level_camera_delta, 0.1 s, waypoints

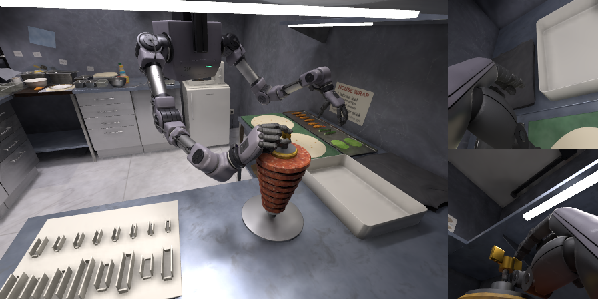R 176 256 518, 100 -6 -2, -6 -97 -24, 4, tips 16 33 124, 22 60 125, 5 45 62, -12 43 56, -28 40 51. L 525 383 970, 0 100 0, -63 0 78, 96, tips 15 12 123, 26 -105 124, 5 -106 125, -16 -106 122, -40 -102 103. Base. Camera 590, 0 50 87, 100 -1 0

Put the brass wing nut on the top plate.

R500494500500500502496t502511497i499489496m500500501r500500500l500500501 L500500500 B500500500
